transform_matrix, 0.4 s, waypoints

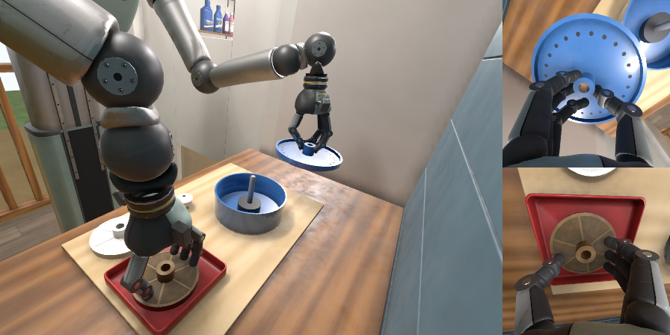R 584 -195 51, 0 12 -99, -3 99 12, 63, tips 0 -44 145, 23 35 147, 0 36 147, -23 35 147. L 653 240 172, 13 -5 -99, -85 -51 -9, 22, tips 0 17 144, 23 -16 147, 0 -22 148, -23 -1 141. Base. Camera 812 -375 403, -41 78 -47, 85 52 11
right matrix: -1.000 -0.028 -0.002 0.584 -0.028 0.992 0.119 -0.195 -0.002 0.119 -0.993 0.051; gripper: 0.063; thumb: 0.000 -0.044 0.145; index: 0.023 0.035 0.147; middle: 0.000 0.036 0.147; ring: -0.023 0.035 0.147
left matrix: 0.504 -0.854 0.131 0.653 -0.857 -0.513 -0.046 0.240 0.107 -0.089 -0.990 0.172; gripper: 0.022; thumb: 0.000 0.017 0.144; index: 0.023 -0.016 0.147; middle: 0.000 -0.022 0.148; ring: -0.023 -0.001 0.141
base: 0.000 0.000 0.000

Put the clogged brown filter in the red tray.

right matrix: -1.000 -0.028 -0.001 0.578 -0.028 0.992 0.121 -0.194 -0.002 0.121 -0.993 0.085; gripper: 0.057; thumb: 0.000 -0.039 0.145; index: 0.023 0.036 0.147; ring: -0.023 0.035 0.146
left matrix: 0.504 -0.854 0.132 0.653 -0.857 -0.513 -0.047 0.240 0.108 -0.089 -0.990 0.173; gripper: 0.007; thumb: 0.000 -0.006 0.133; index: 0.023 0.002 0.139; middle: 0.000 0.001 0.139
